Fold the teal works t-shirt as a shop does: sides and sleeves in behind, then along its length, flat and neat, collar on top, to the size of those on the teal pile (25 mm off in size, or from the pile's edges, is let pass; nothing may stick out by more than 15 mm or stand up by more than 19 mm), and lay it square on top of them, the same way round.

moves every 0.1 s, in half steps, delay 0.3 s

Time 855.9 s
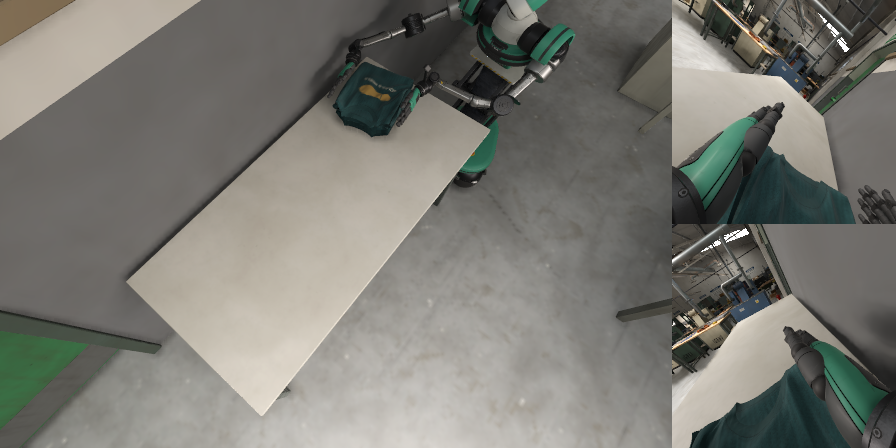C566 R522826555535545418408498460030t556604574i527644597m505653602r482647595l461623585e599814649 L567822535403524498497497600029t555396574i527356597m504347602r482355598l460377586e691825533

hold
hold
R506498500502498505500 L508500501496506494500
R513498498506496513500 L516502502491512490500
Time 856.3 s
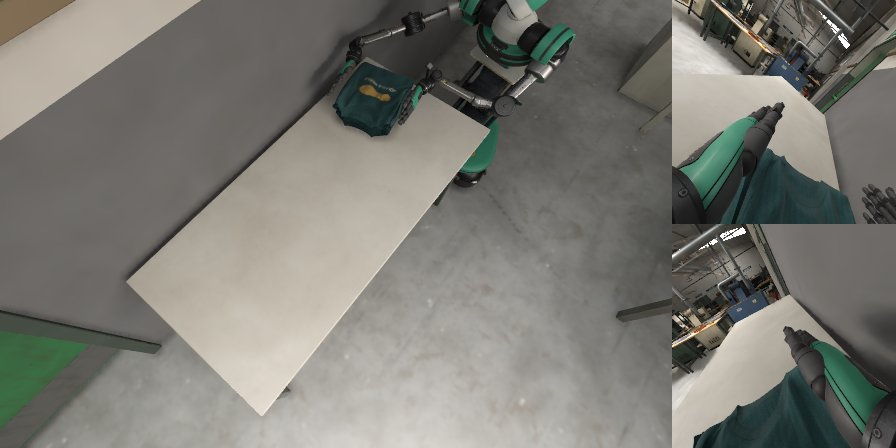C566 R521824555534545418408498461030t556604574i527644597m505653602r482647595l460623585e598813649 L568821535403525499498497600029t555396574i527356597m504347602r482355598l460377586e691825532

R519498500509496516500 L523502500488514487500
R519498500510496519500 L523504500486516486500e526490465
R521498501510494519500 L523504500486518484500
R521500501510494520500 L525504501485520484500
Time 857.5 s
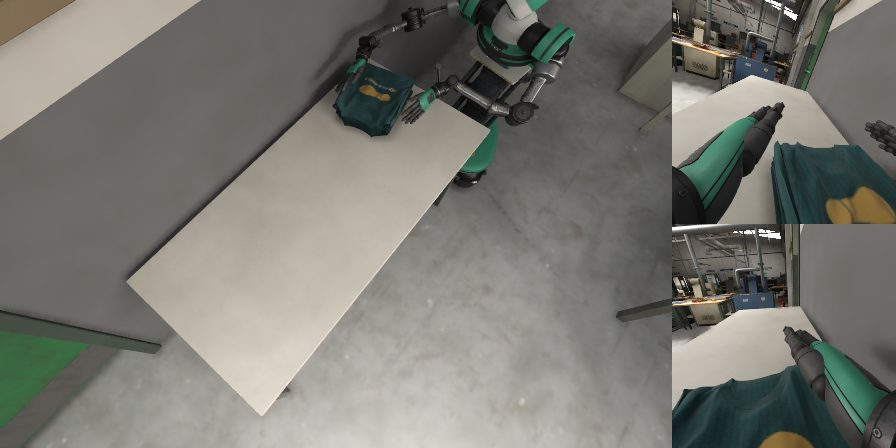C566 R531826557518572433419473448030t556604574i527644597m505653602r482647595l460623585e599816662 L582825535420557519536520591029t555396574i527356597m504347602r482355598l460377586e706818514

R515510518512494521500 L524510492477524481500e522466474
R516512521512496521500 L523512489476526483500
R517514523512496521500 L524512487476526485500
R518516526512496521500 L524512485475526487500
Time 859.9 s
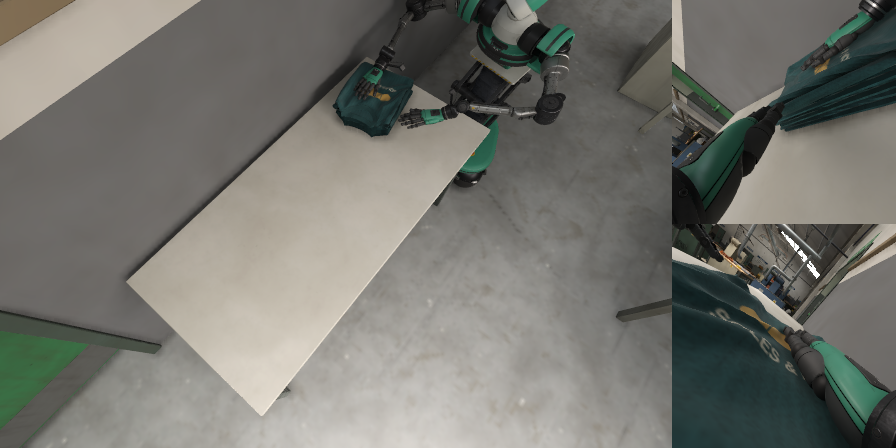C566 R545856574474587459452452427030t556604574i527644597m505653602r482647595l460623585e608818686 L600848524464593499593536502029t555396574i527356597m504347602r482355598l460377586e720795501

hold
R500500500
R500504500
R500506500
R500506500
R500506500
R502506501
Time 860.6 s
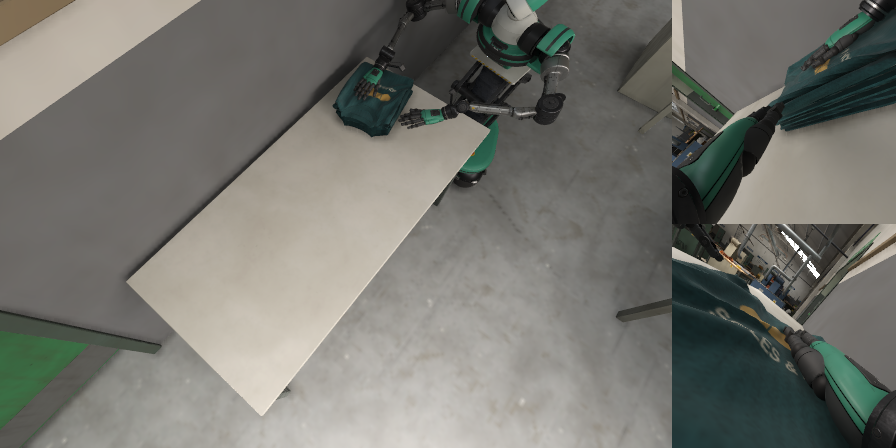C566 R544856574474588459452452427030t556604574i527644597m505653602r482647595l460623585e608819685 L600848524464593499593536502029t555396574i527356597m504347602r482355598l460377586e720795501

R502506501
R500504500
hold
R500504500
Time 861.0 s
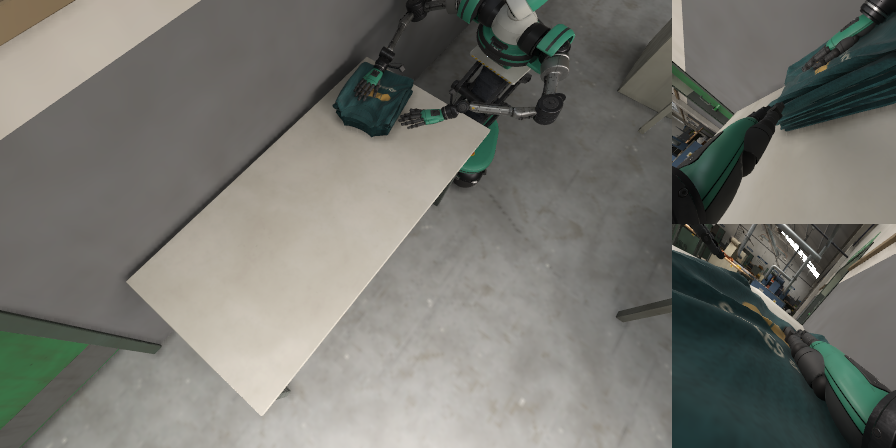C566 R545857573474587459452451427030t556604574i527644596m505654602r482647595l460623585e608819685 L600848524464593499593536502029t555396574i527356597m504347602r482355598l460377586e720795501

Ri500499501
hold
R500504500
Rm499499500
hold
Ri501499502l501499500
hold
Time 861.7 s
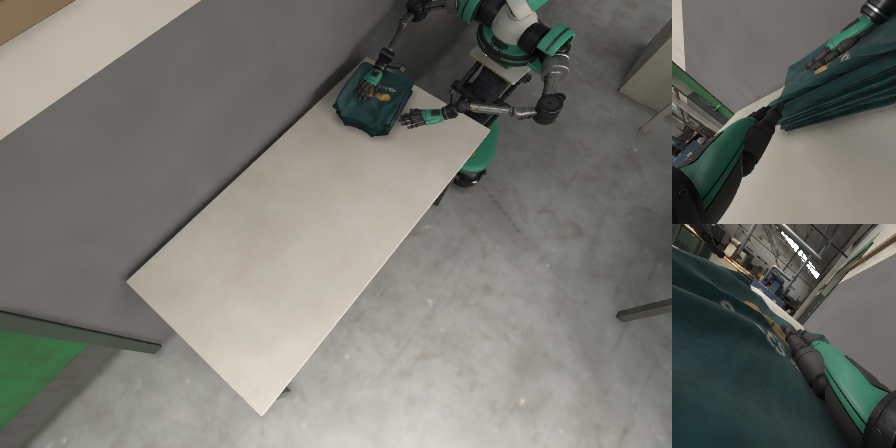C566 R544858573474587459452451427030t556604574i527644596m505653602r482647595l460623585e608819685 L600848524464593499593536502029t555396574i527356597m504347602r482355598l460377586e720795501

Rt499500500i501498502
R500506500i500499500
hold
Ri500499501l500500501
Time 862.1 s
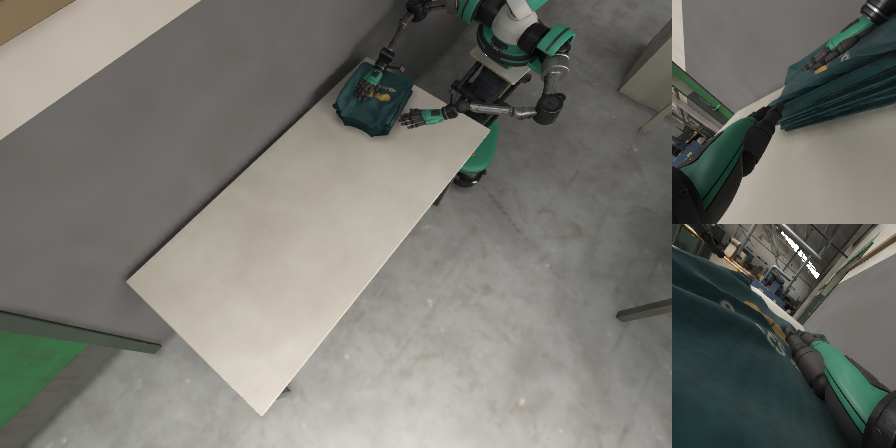C566 R544858573474587459453451427030t555604574i527644597m504653602r482647595l461622585e608819685 L600848524464593499593536502029t555396574i527356597m504347602r482355598l460377586e720795501

Ri500498502
Rt499500500
R502506501t498501500i500498502m500500501
Rt497501500
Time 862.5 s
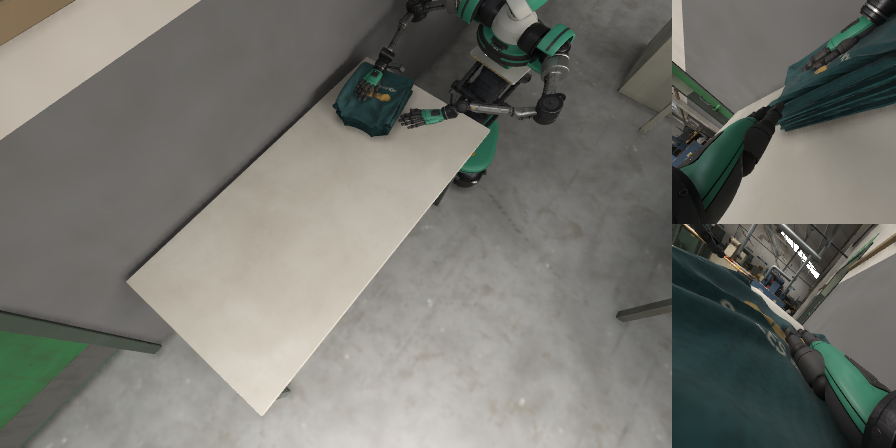C566 R544858573474587459452451427029t554604574i527644596m504653602r482647595l461623585e608819685 L600848524464593499593536502029t555396574i527356597m504347602r482355598l460377586e720795501

Rt497501501l499500500
R499506502
Rt499500500
Ri500499502
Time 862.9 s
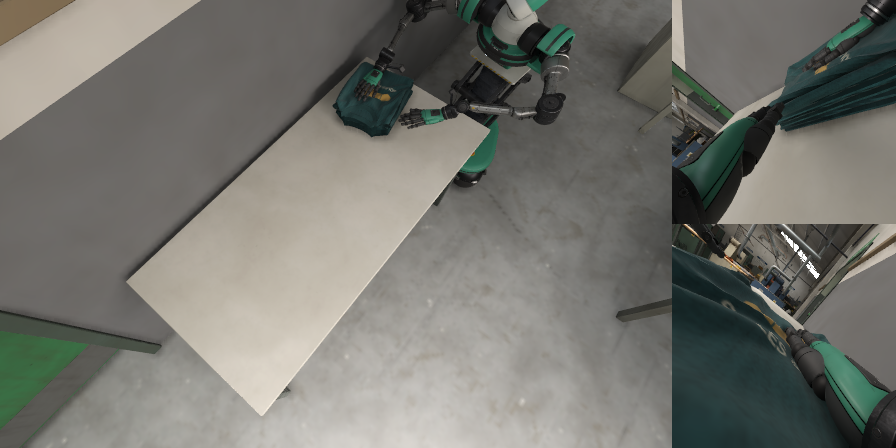C566 R545858573474587459453451427028t552605574i527643596m504654602r482647595l460623585e608819685 L600848524464593499593536502029t555396574i527356597m504347602r482355598l460377586e720795501

Rl500499501
R500508500
Rt499500500
R500506500i500498502m501499500
Rt499501501
hold
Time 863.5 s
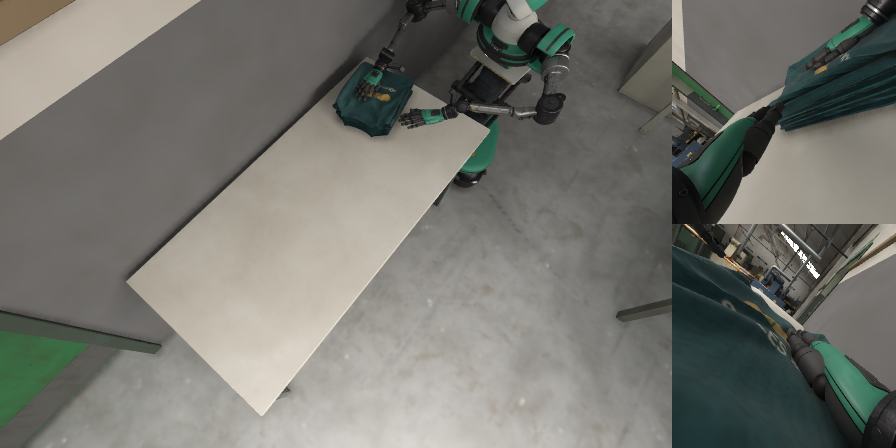C566 R545858573474587459453451427029t551605574i527644597m504654602r482647595l460623585e608819685 L600848524464593499593536502029t555396574i527356597m504347602r482355598l460377586e720795501

Rt500500501
R499508502t499500500m500500501l501500500
Rt498500500
Rt501499500 L495502502
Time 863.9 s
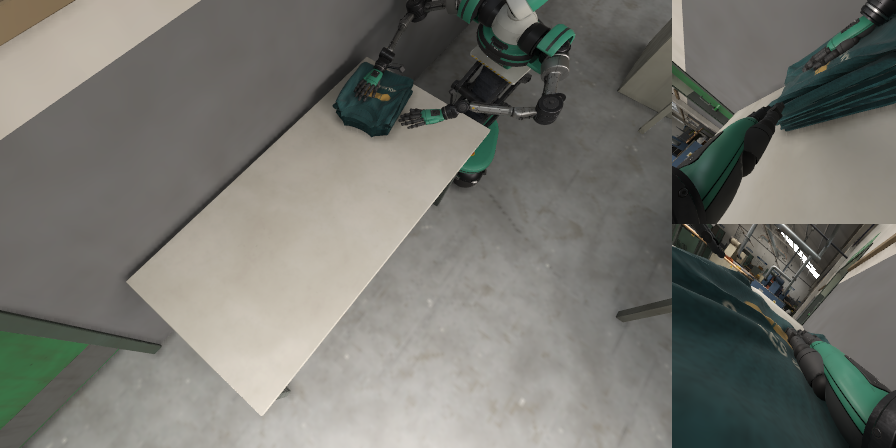C566 R545858573474587459453451427028t551605575i527643597m505653602r482647595l460623585e608820685 L600848524464593499593536502029t555396574i527356597m504347602r482355598l460377586e720795501

Rt503499500m499500500 L492506505
Rm499500500 L489510507
L487510508499500502500
L485510507
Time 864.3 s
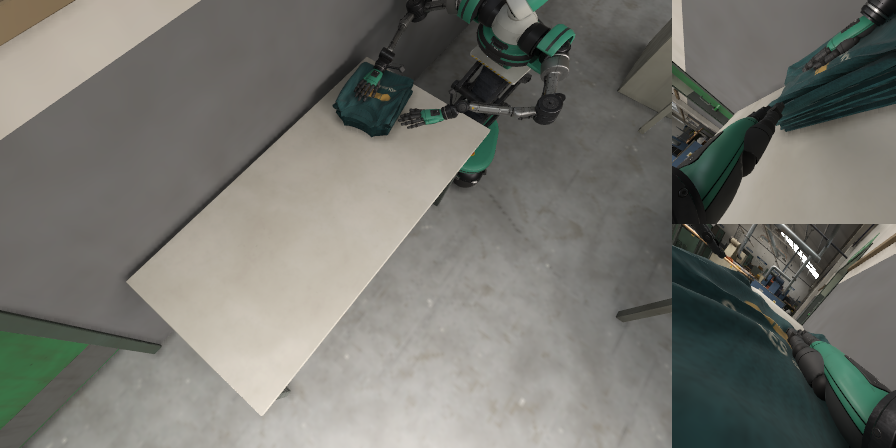C566 R544858573474587459453451427029t552605574i527643597m505654602r482647595l461623585e608819685 L599849525464593499593536502029t555396574i527356597m504347602r482355598l460377586e719796502

Rl499500500 L485510507
L484512509501500503500
Rm499499501 L482512508
L483512507499500502500
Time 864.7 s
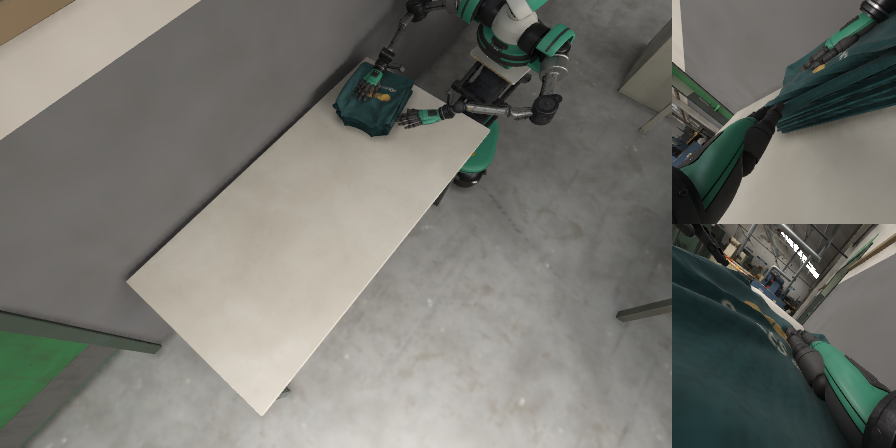C566 R544858573474587459453451427029t553605574i527643597m505654602r482647595l461623585e608819685 L596851526464593499593536502029t555396574i527356597m504347602r482355598l460377586e716798503

L482510508499500502500
L482510508499500502500
Rt500499500l500499501 L481508510
L482508508501500503500
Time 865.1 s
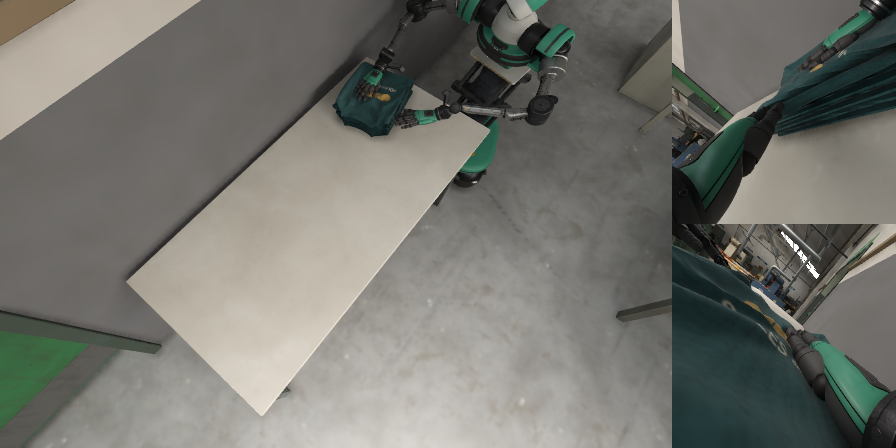C566 R544858573474587459453451427029t553605574i527643597m504653602r482647595l460623585e608819685 L592853528462593499593538502029t555396574i527356597m504347602r482355598l460377586e713801505

Rt500499500i499499502 L484508509501500503500
Rt498501500 L484506509499500502500
Rt500501500 L482504508499500502500
Ri500499500 L485504507
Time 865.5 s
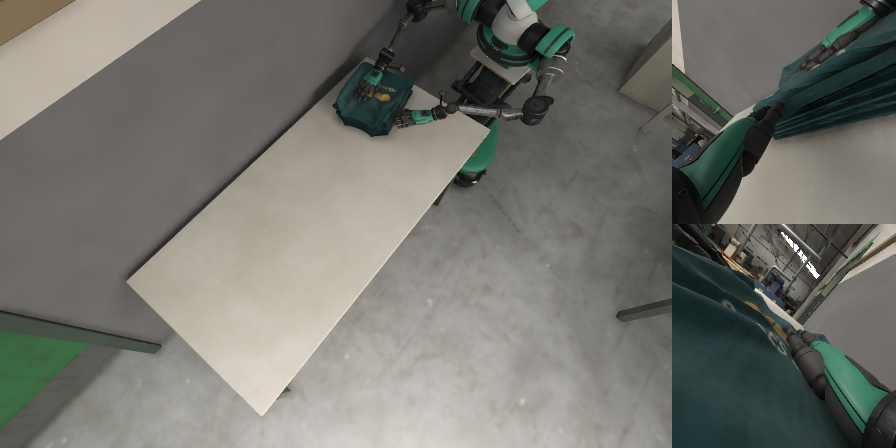C566 R544858573474587459453451427029t552604574i527644597m504653602r482647595l460623585e608819685 L589855529461592500592539502029t555396574i526356597m504347602r482355598l460377586e710803507

Rt499500500i500500499 L487504506
Rt499500500i501501499 L492502504i501500500
Ri501500499
Ri501501499
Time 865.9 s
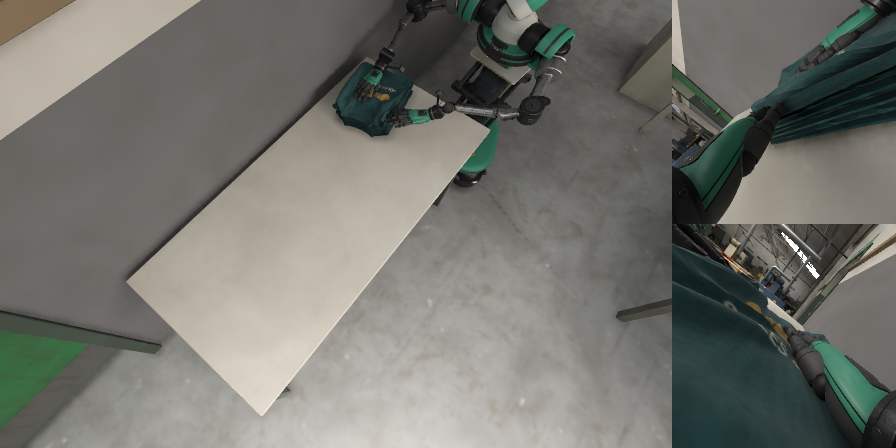C566 R545858573474587459453451427028t552605574i526643598m504653602r482647595l460623585e608819685 L586855531460592499592540502029t555396574i526356597m504347602r482355598l460377586e707804508

Ri501500499m500499500
Ri500498501
Ri500497502
Ri500498500m500500501 L497502501500500500500i501501500
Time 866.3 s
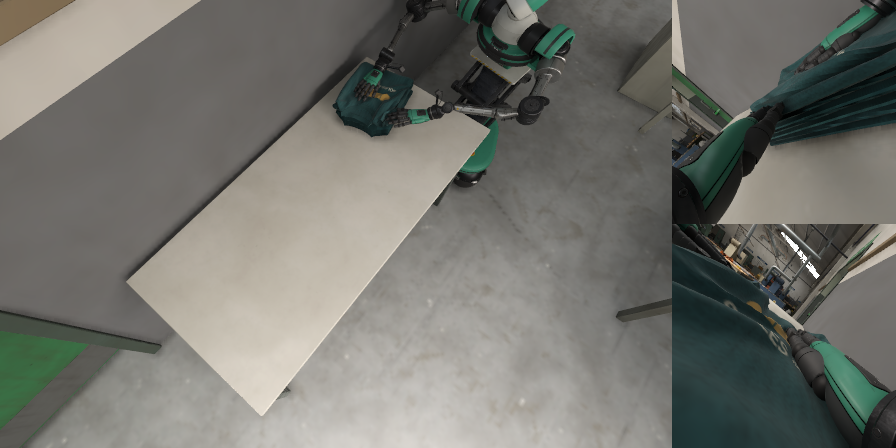C566 R545858573474587459453451427029t551605574i527645595m504653602r482647595l460623585e608819685 L585855531460591499591540502029t555396574i527356597m504347602r482355598l460377586e707805508

Ri500498500l501500500
Ri501499498 L497502501
L498502499
hold
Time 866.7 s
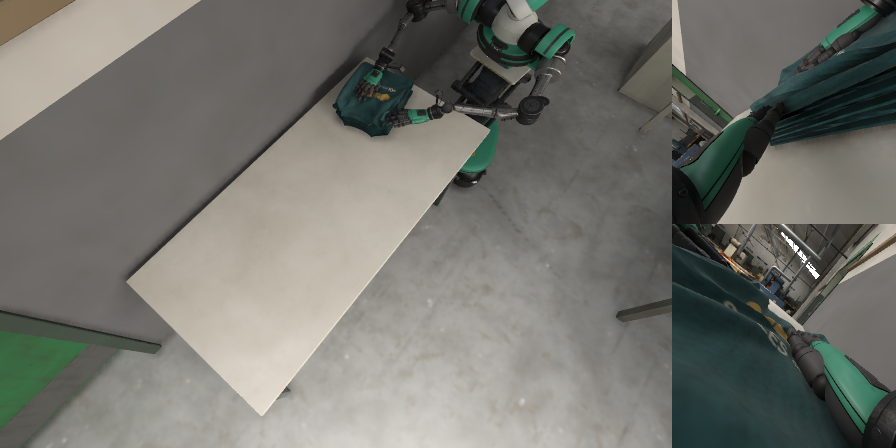C566 R544858573474587459453451427028t551605574i527643597m504653602r482647595l460623585e608819685 L585856531459591499591541502029t555396574i527357596m504347602r482355598l460377586e707805508

hold
Ri500500501 Li500500501
Rt500499501l500500501
Ri500500502l499500501
R500506500t500500501i500498504
Rt499500500i500497505 Li500501501
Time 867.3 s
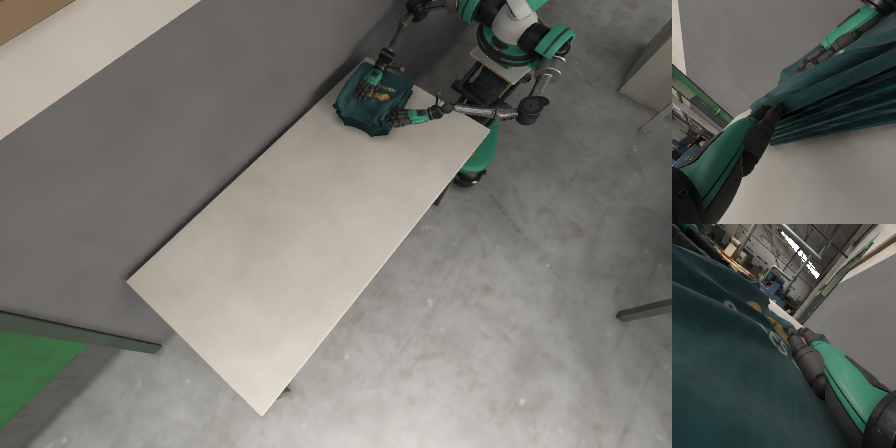C566 R545858574474587459452451427029t551605574i527644594m504653602r482647595l461623585e608819685 L585856531459591499591541502029t555396574i527356596m504347602r482355598l460377586e707805508

R500508500
Rt500499500 Li500501501
Rt499500500i500498502l500500499
Rt501500500l500500499
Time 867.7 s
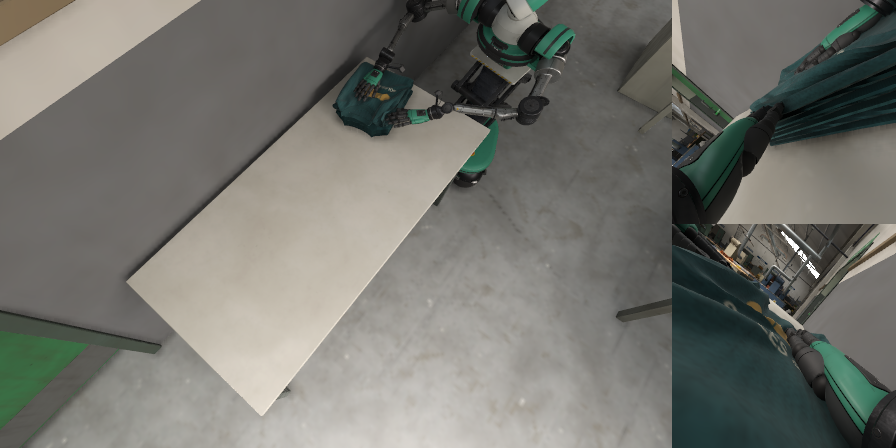C566 R545858573474587459453451427028t551605575i527643597m504653602r482647595l460623585e608819685 L585856531459591499591541502029t555396574i527356597m504347602r482355598l460377586e707805508

Rl500500499
Rl500499499
Ri499499501l500499499
Rt499501500l500500498
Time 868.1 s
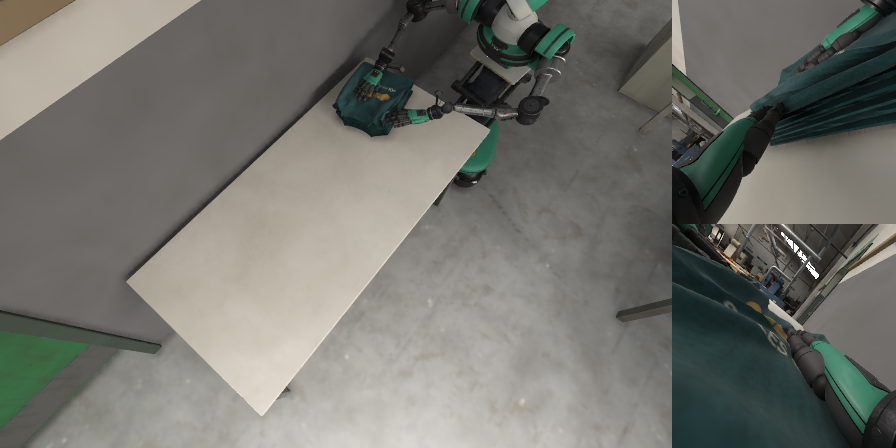C566 R544858573473587459453451427028t551605574i527643597m504653602r482647595l460621588e608819685 L585856531459591499591541502029t555396574i527357597m504347602r482355598l460377586e707805508

Rl500500498 L497500501m500500501
Rt499500500i500499501l499504492 L493500502
Rt500499500l500502495 L490502505
Rt501499500m501500500l499504491 L489502507498500499500e489496507
Rt501500500l500501498 L487502506e489496507
Rt499501500l500502499 L487500506499500502500m500501500e487498506
Rl501498505 L487502506m500500499e489502507
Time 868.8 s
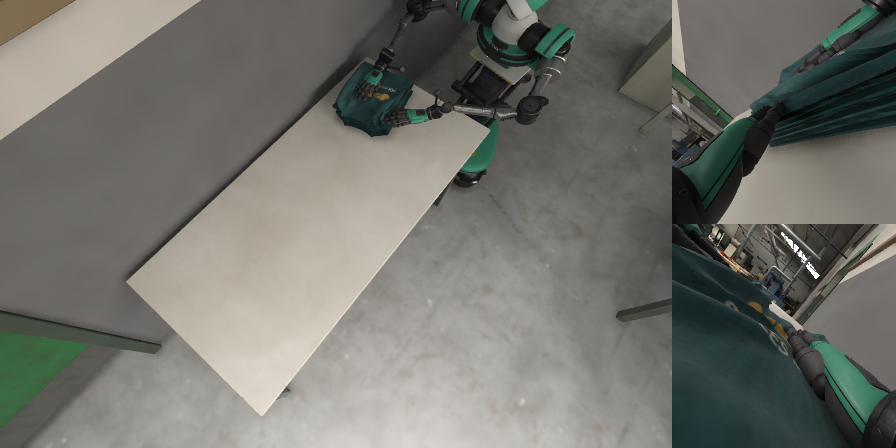C566 R544858573474587459453451427028t550605574i527643597m504653602r482647595l460623583e608819685 L584856532459591499591541502029t555396574i527357597m504346602r482355598l460377586e706805509

Rt500499500m500499500 L487502506
L487502508m500500499
Rt501499501l500499502 L489502507m500500498
Rt499500501m499500500 L492500504m500500497
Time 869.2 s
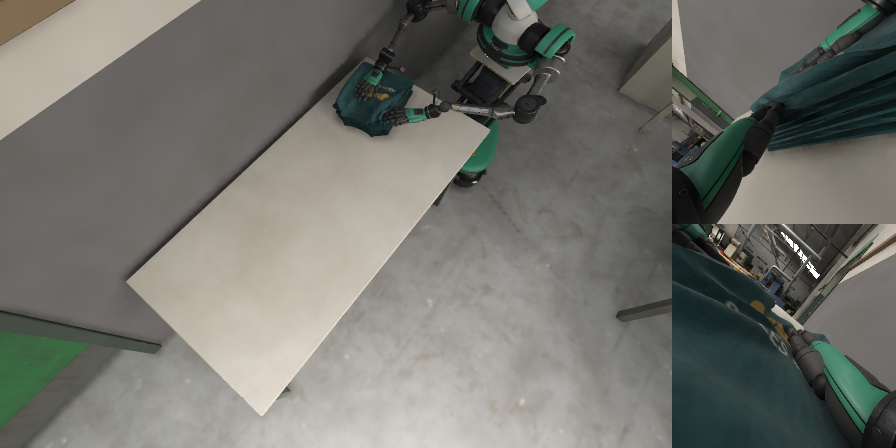C566 R545858573474587459453451427028t550606574i527643597m505653602r482647595l460624583e608819685 L581856533458591499591542502028t555396574i527357597m504349605r482355598l460377586e703805511

Rl500499501 L496502501
Lm500497494
Li501500500m500496493
Rm500500501 Lm500500501
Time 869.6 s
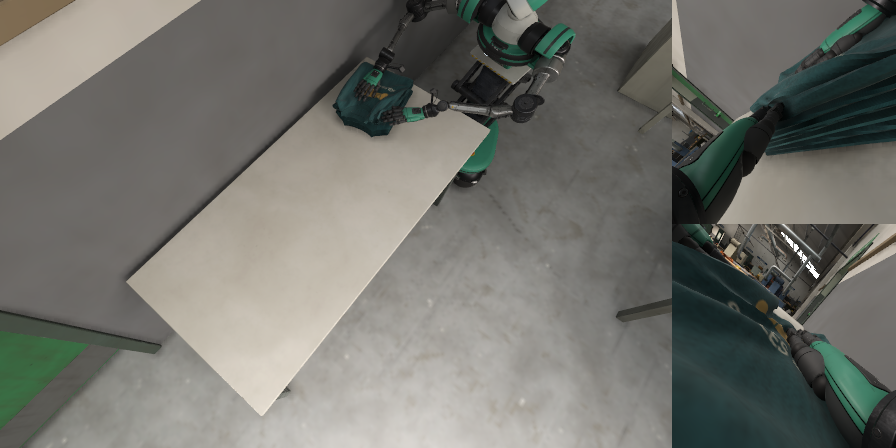C566 R545858573474587459453451427028t550605574i527643597m505653601r482647595l460623585e608819685 L580856534458591499591542502028t555396574i527357597m504349605r482355598l460377586e702805512

Rt500501500
Lm500501503
Rt501500500 Lm500501502
Rt499500500m500499501l500499501 Li500499500m500499500
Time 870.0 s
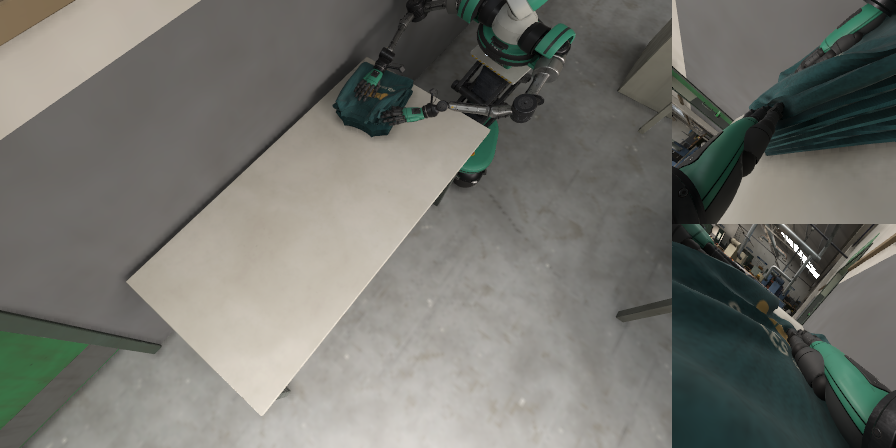C566 R545858573474587459453451427029t550605574i527643597m504654601r482647595l460623585e608819685 L579856534458591499591542502029t555396574i527357597m504346600r482355598l460377586e702805512

Rt498500500i500499502
Rt502499500
Rt504498500
hold
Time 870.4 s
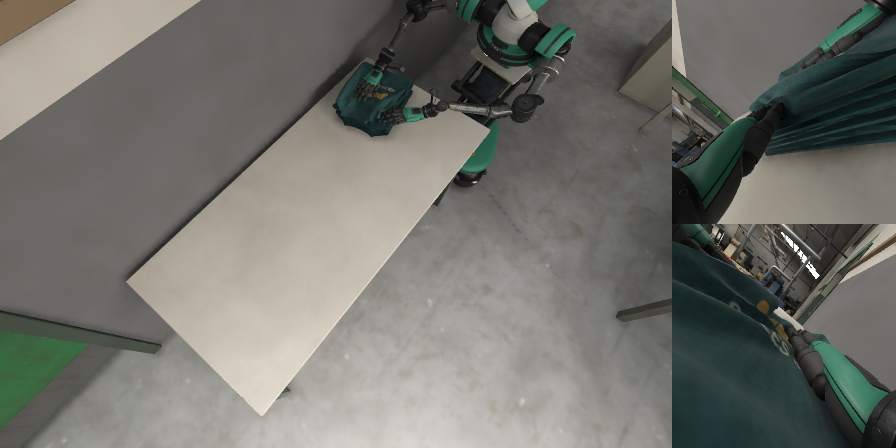C566 R545858573474587459453451427028t551606574i527644597m504653602r482647595l460623585e608819685 L579856534458591499591542502029t555396574i527356596m504347602r482355598l460377586e702805512

Li500500499
Rt500500501
Rt498501500 Li499500500
Ri501498501
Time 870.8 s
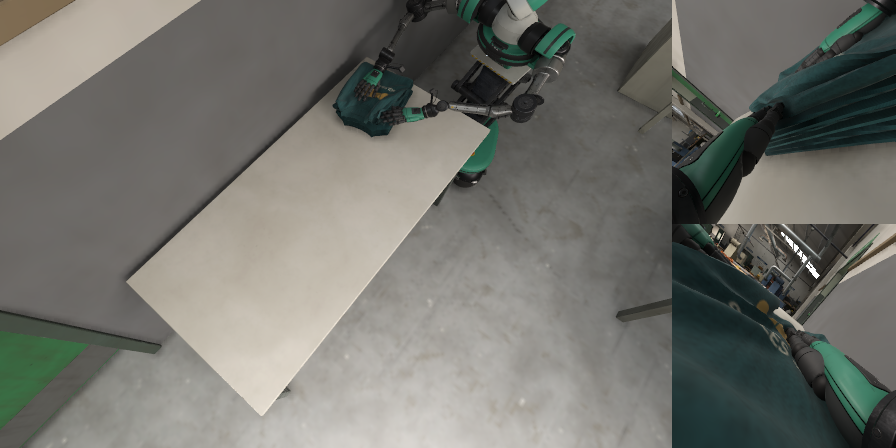C566 R544858573474587459453451427029t553604574i527644597m504653602r482647595l460622585e608819685 L579856534458591499591542502029t555396574i527356597m504346602r482355598l460377586e702805512

Rt499500500l499500500 Li500501501
Li500501501
hold
Rl500500501
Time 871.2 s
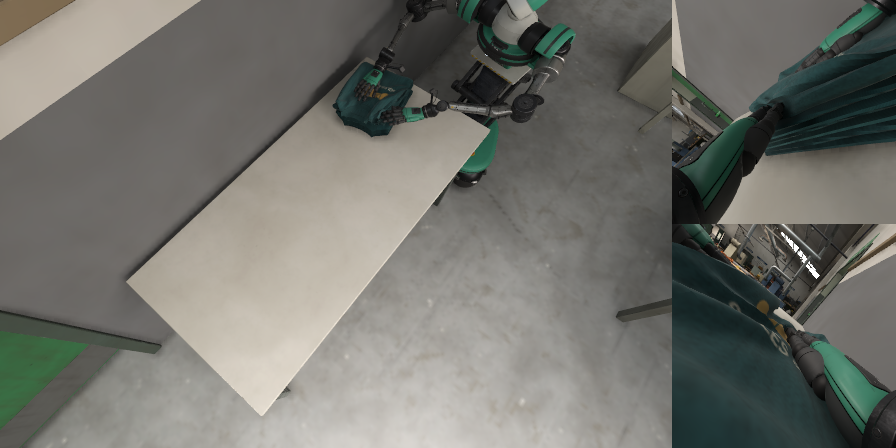C566 R545858573474587459453451427028t552605574i527643597m504653602r482647595l460622585e608819685 L579856534458591499591542502029t555396574i526356596m504346602r482355598l460377586e702805512

Rt499500500
Ri500499502 L500504500
Rl501499501 L500508500
Rm499500500 L500510500i501501501
